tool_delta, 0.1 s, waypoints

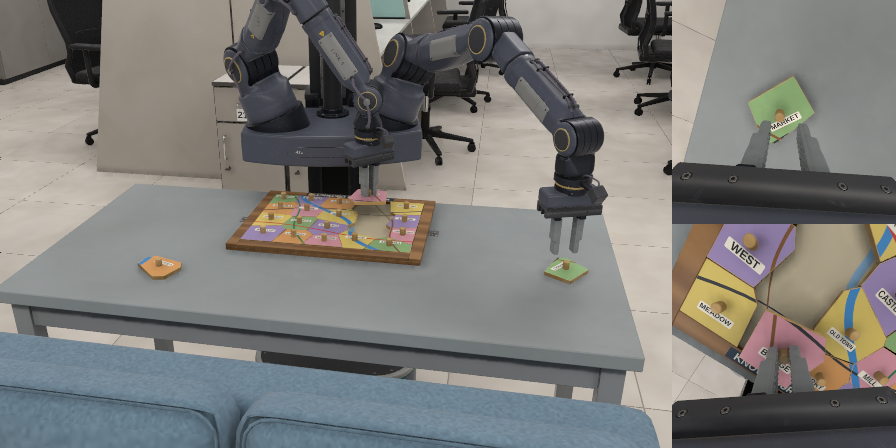R 65 610 1564, -1 100 1, -86 0 -51, 12. L 435 615 1255, 0 100 1, -99 0 -13, 29. Base. Camera 1450, -1 41 91, 100 2 0

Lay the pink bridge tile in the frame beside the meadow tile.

R501490511500500496497 L506492507500501498500 B500499500
